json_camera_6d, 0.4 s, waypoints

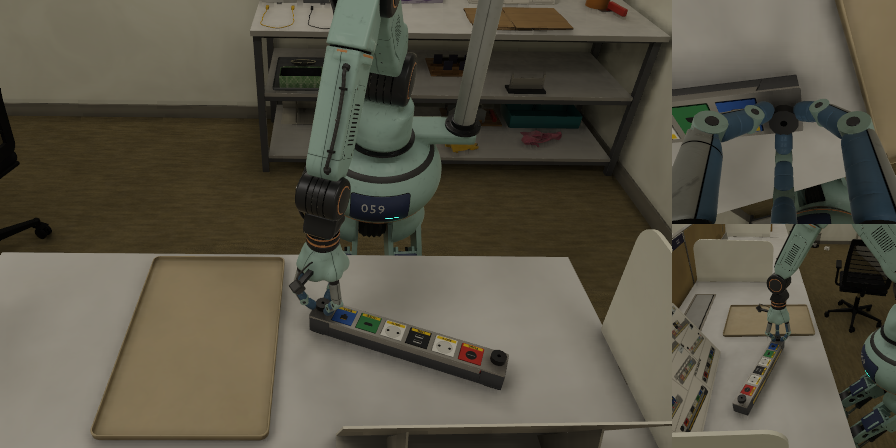R -25 151 1092, -2 79 61, -52 -53 67, 22, tips 0 -19 147, 16 9 146, -16 9 146. Base. Camera 855, 2 -79 -62
{"arm": {"position": [-0.025, 0.151, 1.092], "rotation": [-0.852, 0.308, -0.423, -0.523, -0.526, 0.671], "gripper": 0.022, "thumb": [0.000, -0.019, 0.147], "index": [0.016, 0.009, 0.146], "middle": [-0.016, 0.009, 0.146]}, "base": [0.000, 0.000, 0.000]}

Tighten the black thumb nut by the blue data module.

{"arm": {"position": [-0.025, 0.151, 1.091], "rotation": [-0.996, -0.066, 0.053, 0.083, -0.607, 0.791], "gripper": 0.024, "thumb": [0.000, -0.021, 0.147], "index": [0.019, 0.010, 0.146], "middle": [-0.018, 0.010, 0.146]}, "base": [0.000, 0.000, 0.000]}
